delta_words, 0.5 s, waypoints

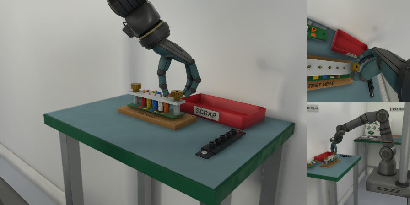R 50 133 562, -2 100 0, 98 2 18, 32, tips 13 17 104, 20 62 105, 5 62 105. Base. Camera 206, 0 27 96, 100 0 0

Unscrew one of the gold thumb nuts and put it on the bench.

R right 2 up 1 away 1 tipnear 1 cw 65 tipright 1 open 1t500500500i500499500m500499500 B500500500
